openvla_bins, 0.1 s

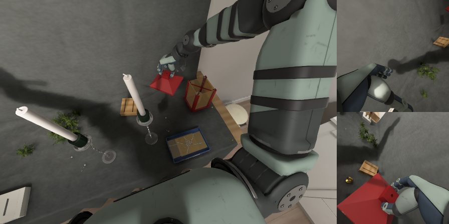R -7 -178 603, 1 52 86, -90 -38 24, 31, tips 13 18 104, 20 62 105, 6 62 105, -9 36 47. L -643 10 185, 0 51 86, 15 85 -51, 81, tips 13 10 103, 18 -89 104, 3 -90 105, -11 -90 102. Base. Head -20 59. Camera 685, 0 -51 -86

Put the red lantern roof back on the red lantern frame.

144 120 119 128 136 142 51 128 128 128 128 128 128 128 128 128 128 128 128 128 128 128 128 128 128 255 128 128 128 128 128 128 128 128 128 128 128 128 128 128 128 128 128
